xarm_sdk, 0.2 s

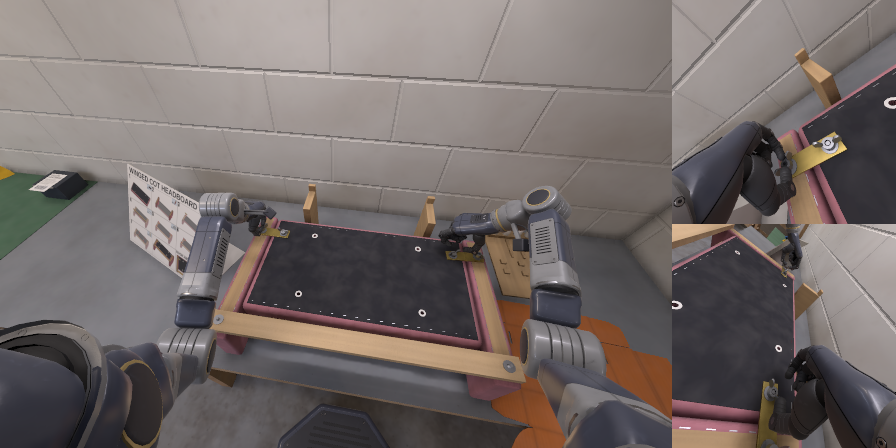R 589 -261 184, 1 0 -100, 30 95 1, 17, tips 17 24 107, 17 69 108, 6 44 74, -10 40 66, -21 39 60. L 591 329 162, 1 0 -100, -100 -6 -1, 4, tips 18 -33 106, 19 -59 108, 7 -45 63, -10 -43 56, -22 -42 50. Base. Camera 112 13 769, 66 10 -75, 16 -99 0
right.set_servo_cartesian([589.4, -260.9, 184.0, 179.7, 0.2, 162.2])
right.set_gripper_position(151)
right.move_thumb(17.4, 24.3, 106.7)
right.move_index(17.2, 69.0, 108.0)
right.move_middle(6.3, 43.7, 74.0)
right.move_ring(-9.7, 40.2, 66.4)
right.move_little(-21.5, 39.3, 59.9)
left.set_servo_cartesian([590.5, 329.3, 162.2, -179.5, 0.1, -86.6])
left.set_gripper_position(34)
left.move_thumb(18.0, -33.0, 106.4)
left.move_index(18.8, -58.7, 107.8)
left.move_middle(6.5, -45.0, 62.5)
left.move_ring(-9.9, -43.1, 55.6)
left.move_little(-21.9, -42.0, 50.4)
base.move(0.0, 0.0, 0.0)

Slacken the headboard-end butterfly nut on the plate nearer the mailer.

right.set_servo_cartesian([588.7, -261.1, 184.3, 179.7, 0.2, 153.2])
right.set_gripper_position(149)
right.move_thumb(17.4, 24.1, 106.7)
right.move_index(17.2, 69.1, 108.0)
right.move_middle(6.0, 43.8, 73.6)
right.move_ring(-9.8, 40.5, 65.5)
right.move_little(-21.3, 39.3, 60.0)
left.set_servo_cartesian([590.0, 327.8, 160.3, -179.7, 0.1, -86.7])
left.set_gripper_position(2)
left.move_thumb(19.2, -37.1, 104.4)
left.move_index(19.5, -53.9, 105.7)
left.move_ring(-10.1, -43.4, 55.5)
left.move_little(-21.5, -42.1, 50.3)
